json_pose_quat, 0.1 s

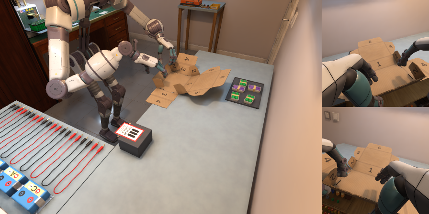R 586 -71 926, 14 37 -92, 99 -1 14, 112, tips 21 -8 153, 30 124 155, 6 124 155. L 585 67 934, 13 -38 -92, -99 1 -14, 45, tips 21 -25 153, 29 -90 155, 6 -90 155. Base. Camera 1125 -1015 1582, -36 66 -66, 88 47 -1
{"right": {"position": [0.586, -0.071, 0.926], "rotation": [0.083, -0.686, -0.698, -0.186], "gripper": 0.112, "thumb": [0.021, -0.008, 0.153], "index": [0.030, 0.124, 0.155], "middle": [0.006, 0.124, 0.155]}, "left": {"position": [0.585, 0.067, 0.934], "rotation": [0.088, 0.677, -0.707, 0.185], "gripper": 0.045, "thumb": [0.021, -0.025, 0.153], "index": [0.029, -0.090, 0.155], "middle": [0.006, -0.090, 0.155]}, "base": [0.000, 0.000, 0.000]}

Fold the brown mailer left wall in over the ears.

{"right": {"position": [0.587, -0.070, 0.937], "rotation": [0.084, -0.684, -0.701, -0.185], "thumb": [0.021, -0.009, 0.153], "index": [0.030, 0.125, 0.155]}, "left": {"position": [0.593, 0.064, 0.958], "rotation": [0.088, 0.650, -0.735, 0.171], "gripper": 0.046, "index": [0.029, -0.091, 0.155]}}
